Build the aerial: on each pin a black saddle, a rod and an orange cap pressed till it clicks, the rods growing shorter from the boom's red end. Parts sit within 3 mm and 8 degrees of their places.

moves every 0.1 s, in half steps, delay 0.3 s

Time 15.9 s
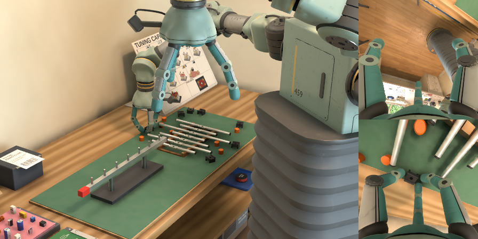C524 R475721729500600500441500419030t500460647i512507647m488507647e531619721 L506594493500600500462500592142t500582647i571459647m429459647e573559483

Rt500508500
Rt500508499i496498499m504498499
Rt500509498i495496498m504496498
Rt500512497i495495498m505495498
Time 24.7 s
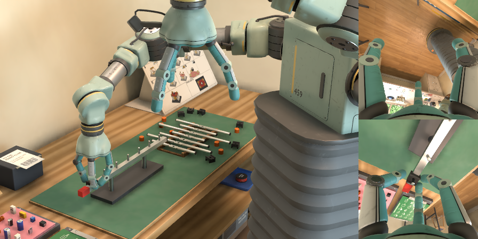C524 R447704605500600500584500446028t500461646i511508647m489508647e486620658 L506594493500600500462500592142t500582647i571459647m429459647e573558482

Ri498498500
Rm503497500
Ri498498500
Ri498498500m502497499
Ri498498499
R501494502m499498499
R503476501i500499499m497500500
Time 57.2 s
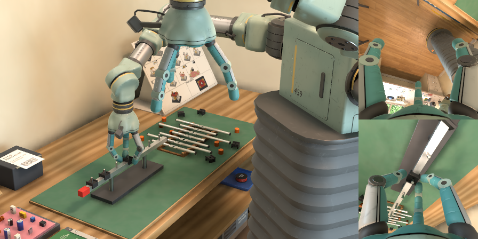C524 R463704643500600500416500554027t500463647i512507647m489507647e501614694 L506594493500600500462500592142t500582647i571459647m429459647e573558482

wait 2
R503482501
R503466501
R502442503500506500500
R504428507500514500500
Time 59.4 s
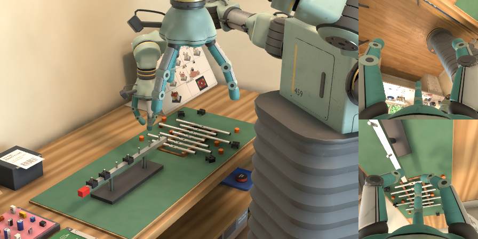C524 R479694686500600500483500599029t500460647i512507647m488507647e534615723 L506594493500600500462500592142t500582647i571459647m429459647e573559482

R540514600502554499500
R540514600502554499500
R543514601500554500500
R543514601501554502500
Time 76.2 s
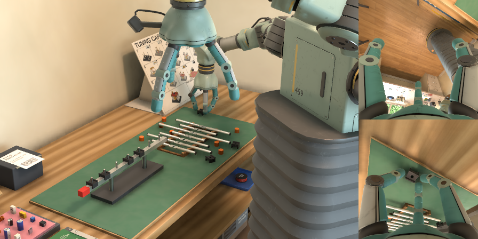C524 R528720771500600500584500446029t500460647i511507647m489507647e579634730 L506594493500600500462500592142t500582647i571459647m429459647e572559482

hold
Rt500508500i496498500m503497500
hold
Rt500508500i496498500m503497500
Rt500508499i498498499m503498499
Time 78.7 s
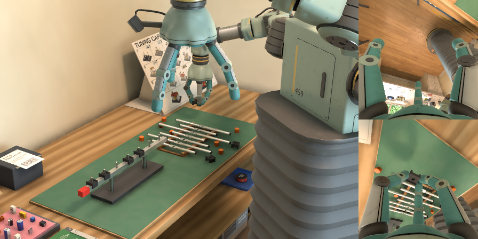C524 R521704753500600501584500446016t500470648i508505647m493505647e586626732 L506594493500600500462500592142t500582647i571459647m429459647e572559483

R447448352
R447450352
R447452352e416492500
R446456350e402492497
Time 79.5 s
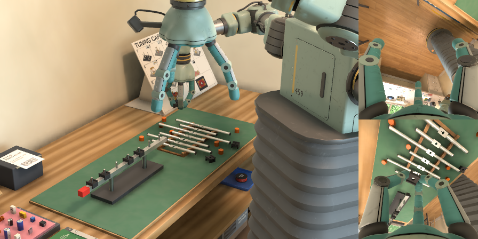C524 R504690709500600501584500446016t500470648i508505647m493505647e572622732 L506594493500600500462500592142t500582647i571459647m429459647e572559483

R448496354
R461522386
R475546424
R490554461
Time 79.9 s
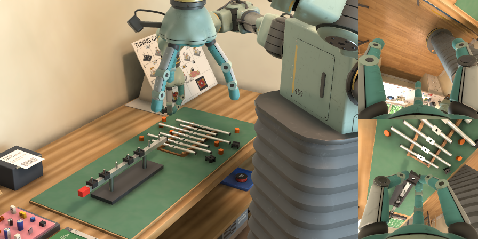C524 R495686687500600501584500446016t500470648i508505647m493505647e553619730 L506594493500600500462500592142t500582647i571459647m429459647e572559483

R498548485
R502530496
R502516499
hold
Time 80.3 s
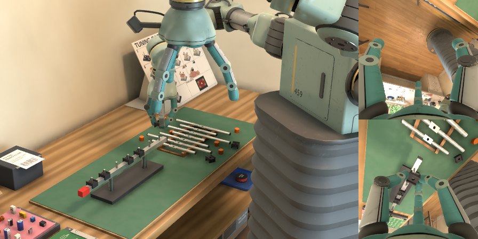C524 R490692674500600501584500446016t500470648i508505647m493505647e538615725 L506595493500600500462500592142t500582647i571459647m429459647e572559482

hold
R503498498
hold
hold
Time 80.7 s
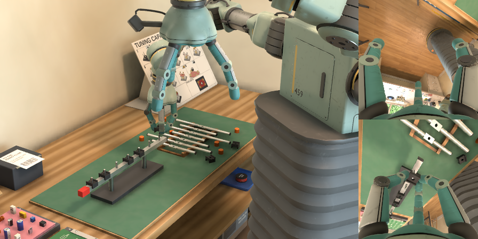C524 R490695674500600500584500446016t500470648i508505647m493505647e536615724 L506594493500600500462500592142t500582647i571459647m429459647e573559482

hold
hold
hold
hold
hold
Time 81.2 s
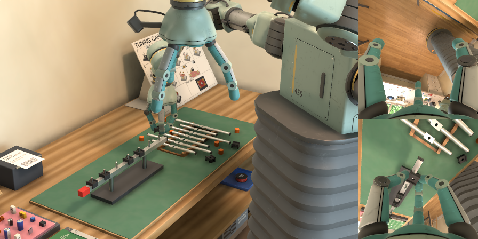C524 R490695674500600500584500446016t500470648i508505647m493505647e536615724 L506594493500600500462500592142t500582647i571459647m429459647e572559482

hold
R503500501
R503502501
R504506500
R503510498
R503512498
R502512499
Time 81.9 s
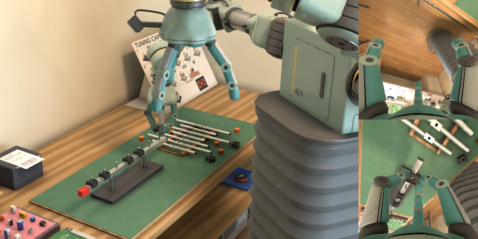C524 R490696674500600500584500446016t500470648i508505647m493505647e536615724 L506594493500600500462500592142t500582647i571459647m429459647e572559482

R503512498
R503510498
R503510498
R502510499
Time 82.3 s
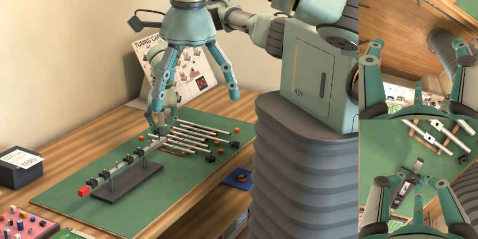C524 R491698674500600500584500446016t500470648i508505647m493505647e536615723 L506594493500600500462500592142t500582647i571459647m429459647e572559482

R502512499
R502512499
R504512500
R504512500
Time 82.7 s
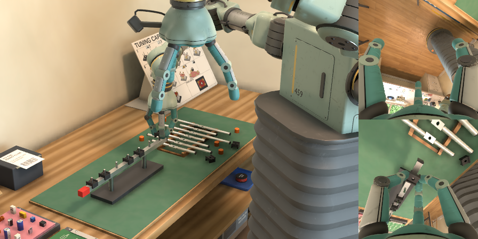C524 R491700674500600500584500446016t500470648i508505647m493505647e535615723 L506594493500600500462500592142t500582647i571459647m429459647e572559482

R503512501
R502512499
R502510499
hold
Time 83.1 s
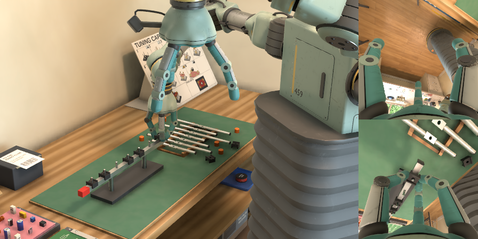C524 R491702674500600500584500446016t500470648i508505647m493505647e534616723 L506594493500600500462500592142t500582647i571459647m429459647e572559482

hold
hold
hold
Rt500494499i503502500m497502500
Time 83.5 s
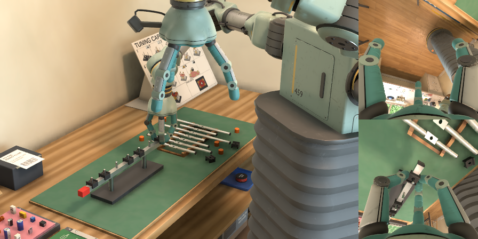C524 R490704674500600500584500446016t500470648i508505647m493505647e533616722 L506594493500600500462500592142t500582647i571459647m429459647e572559482

Rt500495499
Rt500496498i503502500m497502500
Rt500493500i504502500m496502500
Rt500492500i502501500m498501500
Rt500495501i501500500m499500500
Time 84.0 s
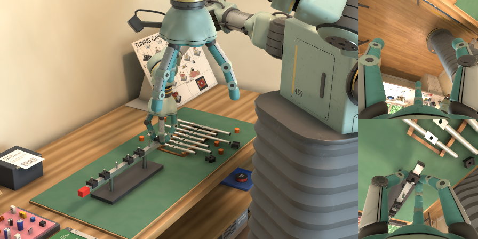C524 R491704674500600500584500446021t500467647i509506647m492506647e533616722 L506594493500600500462500592142t500582647i571459647m429459647e572559483

Rt500499500
Rt500502500
Rt500503499
Rm499499500
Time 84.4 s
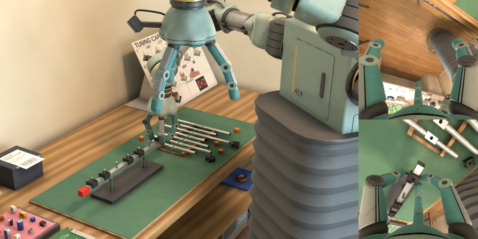C524 R490704674500600500584500446030t500460647i512507647m489508647e533616722 L506594493500600500462500592142t500582647i571459647m429459647e572559483

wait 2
R504488500
R506480499
R503466498
R503456498500498500500
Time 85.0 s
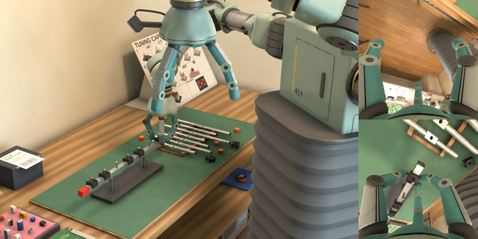C524 R490704674500600500584500446028t500462646i512507647m488507647e533616722 L506594493500600500462500592142t500582647i571459647m429459647e572559482

R503446498502490499500
R503438498503478498500
R504436500505464497500
R508436505504456495500
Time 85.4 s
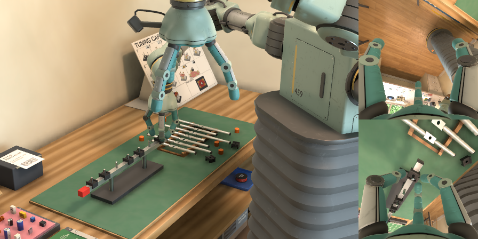C524 R491700674500600500584500446028t500462646i512507647m488507647e535616723 L506594493500600500462500592142t500582647i571459647m429459647e572559482

R516444514504450495500
R524452523506448494500
R534464533506448494500
R540474539506448494500
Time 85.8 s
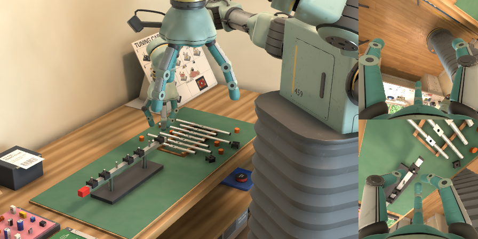C524 R491691674501600502592500461028t500462646i512507647m488507647e536615724 L506594493500600500462500592142t500582647i571459647m429459647e572559482

R542484542505448492500
R543492544505448492500
R543500544505448492500
R543508544505448492500
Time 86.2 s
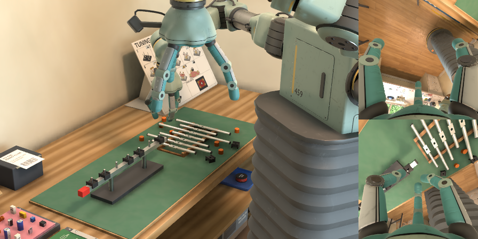C524 R495686679503600505599498487028t500462646i512507647m488507647e541616726 L506594493500600500462500592142t500582647i571459647m429459647e572559482

R540518539504448491500
R535530535504446491500e525506506
R528540527503446489500
R521548520503448489500
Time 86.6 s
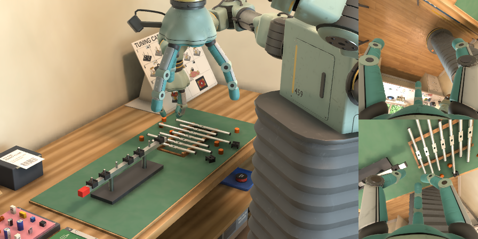C524 R502686686505599509599494514028t500462646i512507647m488507647e548616729 L506594493500600500462500592142t500582647i571459647m429459647e572559483

R513554511503448489500
R508558505503448489500
R504560500501448490500
R503560498501448490500
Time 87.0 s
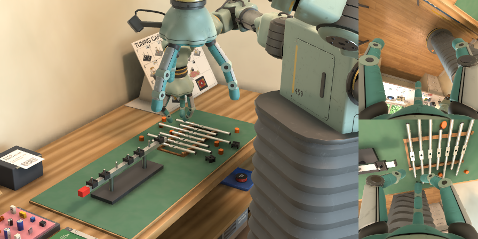C524 R505691690508599512592489537028t500462646i512507647m488507647e552617730 L506594493500600500462500592142t500582647i571459647m429459647e572559483

R503560498501448490500
R503558498500450488500
R503552498501454490500
R502542499501462490500
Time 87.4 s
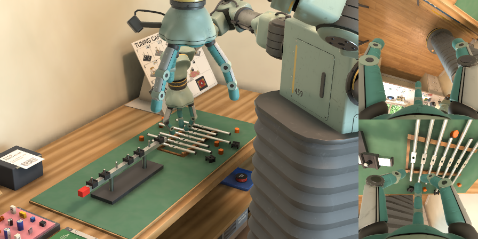C524 R506702691510598515576483563028t500462646i512507647m488507647e547616728 L506595493500600500462500592142t500582647i571459647m429459647e572559482

R502530499500472493500
R502520499500480496500
R502512499
hold
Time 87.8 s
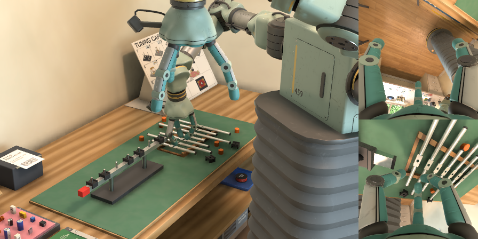C524 R506710691512598518558478579028t500462646i512507647m488507647e541616726 L506594493500600500462500592142t500582647i571459647m429459647e572559482

hold
R504498500500498500500
hold
hold
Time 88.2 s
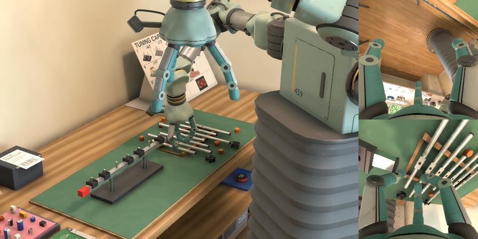C524 R506713691512597519552478582028t500462646i512507647m488507647e538617725 L506594493500600500462500592142t500582647i571459647m429459647e572559482

hold
Rt500505501i497498500m503499500
hold
Rt500505501
Rt500507500m502499500
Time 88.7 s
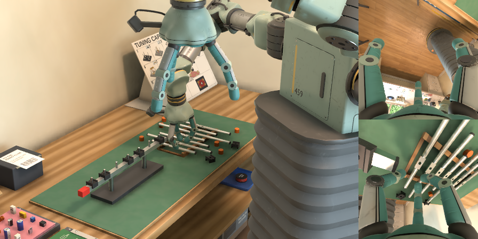C524 R506713691512597519552478583028t500462646i512507647m488507647e538617725 L506594493500600500462500592142t500582647i571459647m429459647e572559482

Rt500507499
Rt500505499
hold
hold
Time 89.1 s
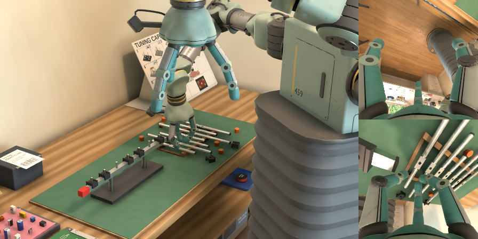C524 R506713691512597519552478583020t500469647i509505647m491506647e538617725 L506594493500600500462500592142t500582647i571459647m429459647e572559482

hold
R503500501
R505504501
R505510501
R505514501
R503520501
R503526501
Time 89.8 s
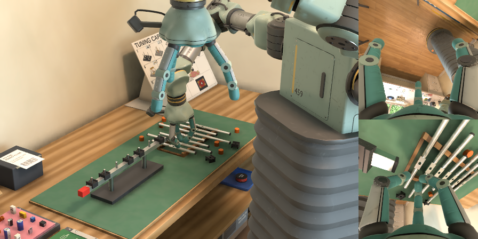C524 R506713691512597519552478583016t500473647i509505647m492505647e538617725 L506594493500600500462500592142t500582647i571459647m429459647e572559482

R501524497
R502518496
hold
hold
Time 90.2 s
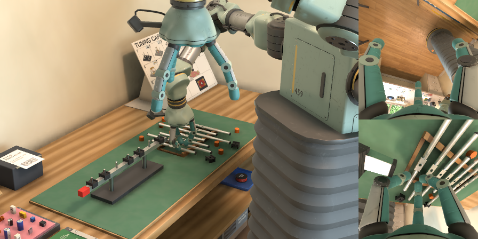C524 R506716691512597519552478583016t500473647i509505647m492505647e537617724 L506594493500600500462500592142t500582647i571459647m429459647e572559482

R502498499
hold
Rm499500500
hold
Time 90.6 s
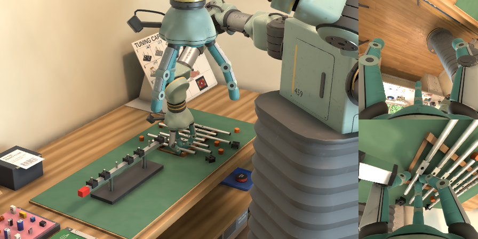C524 R506719691512597519552478583015t500473647i509505647m492505647e535618723 L506594493500600500462500592142t500582647i571459647m429459647e572559482

Rt500503502i498499500m501499500
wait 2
Rt500504501i499499500
Rt500504501
Rt500505501
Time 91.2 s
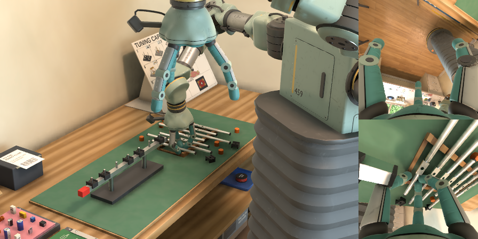C524 R506719691512597519552478583012t500476648i508505647m492505647e535618723 L506594493500600500462500592142t500582647i571459647m429459647e572559482

Rt500507499
Rt500510496
Rt500511495i499499499m501499499
Rt500512495m502498499
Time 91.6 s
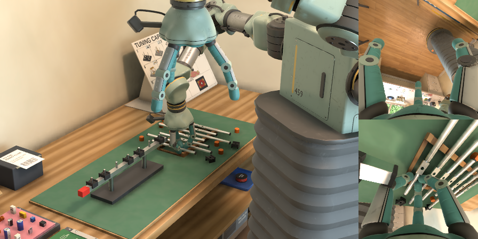C524 R506718691512598519552478583010t500480649i507504647m492504647e535618723 L506594493500600500462500592142t500582647i571459647m429459647e572559482

Rt500511495i498496498m503495498
Rt500511494i498493497m503492497
Rt500510495i497492497m504492497
Rt500510495
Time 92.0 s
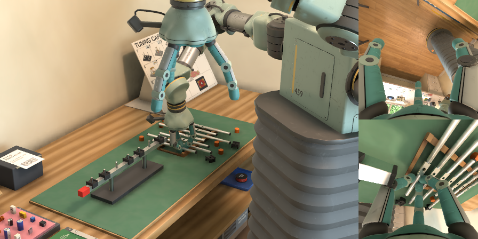C524 R506719691512597519552478583008t500485648i507507647m493507647e535618723 L506594493500600500462500592142t500582647i571459647m429459647e572559482

hold
R503494498
R503476498
R503450498
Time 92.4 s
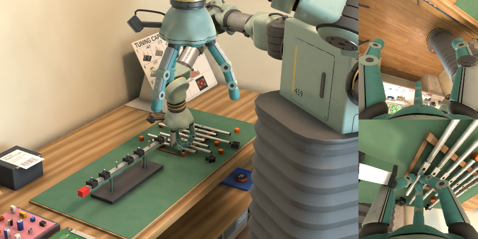C524 R506719691512597519552478583007t500485647i508506647m493507647e535618723 L506594493500600500462500592142t500582647i571459647m429459647e572559482

R502416499502500499500
R500388496503500498500
R490374480507502496500
R477372458509502495500
R456396424510502494500
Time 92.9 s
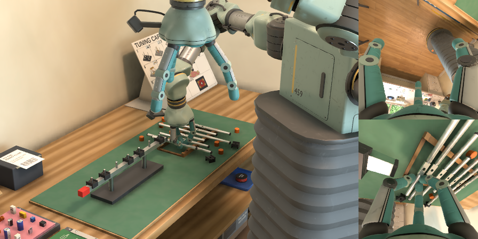C524 R506713691512597519552478583007t500485647i508506647m493507647e538617724 L506594493500600500462500592142t500582647i571459647m429459647e572559482

R437424393510502494500
R425456373510500494500
R418476362510502494500e338492384
R418490358510502494500e343494366
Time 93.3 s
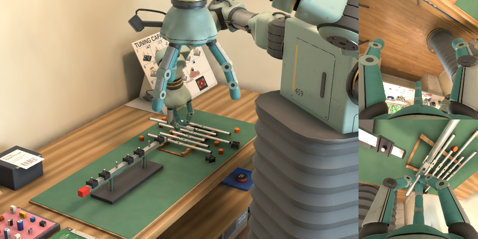C524 R503695687514597522552474581007t500485647i508506647m493507647e538615725 L507594493500600500462500592142t500582647i571459647m429459647e572559482

R420498361510502494500
R428506375509500495500
R441514396507500496500
R461520428505500497500
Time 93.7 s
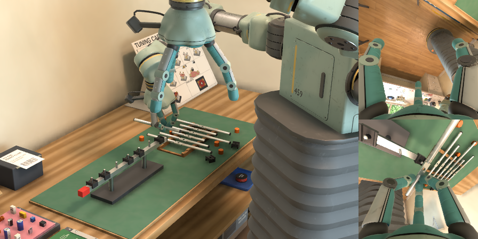C524 R491690668518595527551468579007t500485647i508506647m493507647e515614710 L506595493500600500462500592142t500582647i571459647m429459647e572559483

R479522459
R493520481
R499514494
R502506499
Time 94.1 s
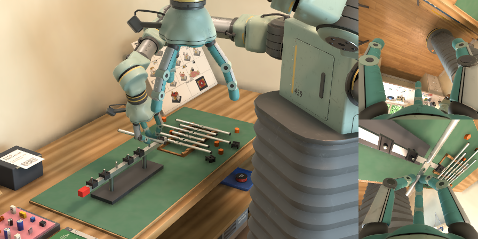C524 R481692651521593531551463578007t500485647i508506647m493507647e500615692 L506594493500600500462500592142t500582647i571459647m429459647e573558482

hold
hold
hold
hold
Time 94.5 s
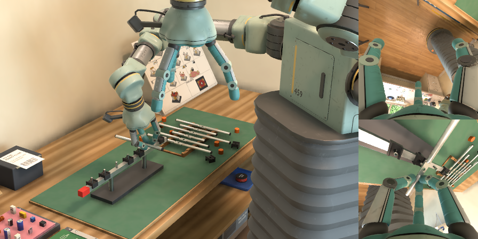C524 R480695648521592532550462577007t500485647i508506647m493507647e498617689 L506594493500600500462500592142t500582647i571459647m429459647e573558482

hold
hold
hold
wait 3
R503500501
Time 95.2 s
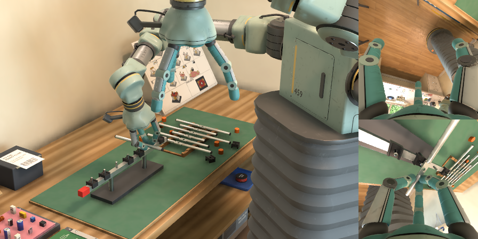C524 R480695648521593532550462578007t500485647i508506647m493507647e498617689 L506594493500600500462500592142t500582647i571459647m429459647e573558482

R502504503
R503508505
R504510502
R503510501
R503512501
R502512499
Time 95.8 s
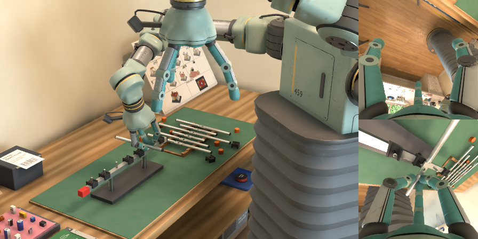C524 R480696649521593532550462578007t500485647i508506647m493507647e498617689 L506594493500600500462500592142t500582647i571459647m429459647e573558482

R503510501
R503508498
R503506498
hold
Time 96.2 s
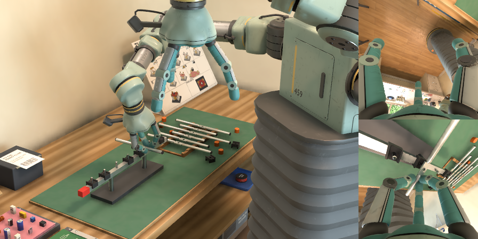C524 R480698649521592532550462578007t500485647i508506647m493507647e498618689 L506594493500600500462500592142t500582647i571459647m429459647e573558482

hold
R503498501
hold
hold
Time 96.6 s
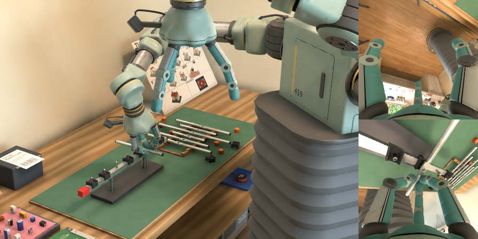C524 R480700649521592532550462578007t500485647i508506647m493507647e498619689 L506594493500600500462500592142t500582647i571459647m429459647e573558482

hold
R502502499
R502506499
R502510499
R502510499
R504510500
hold
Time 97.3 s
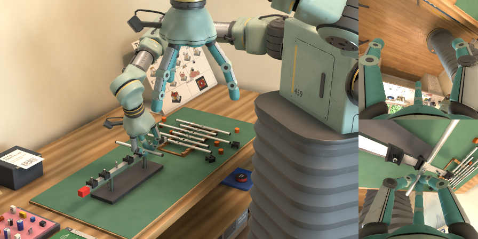C524 R480700649521592532550462578007t500485647i508506647m493507647e498619689 L506594493500600500462500592142t500582647i571459647m429459647e573558482

R504502500
hold
hold
Rt500497499i503502500m497502500
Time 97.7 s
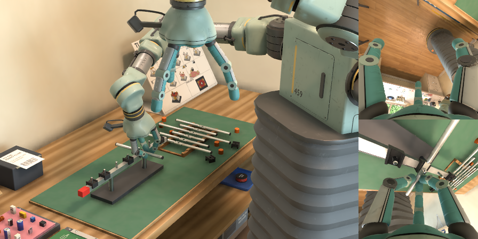C524 R480702649521592532550462578007t500485647i508506647m493507647e498620688 L506594493500600500462500592142t500582647i571459647m429459647e573558482

hold
Rt500496499
Rt500496499i503501500m497501500
Rt500496499i501500500m499500500
Rt500494500i501499500m499499500
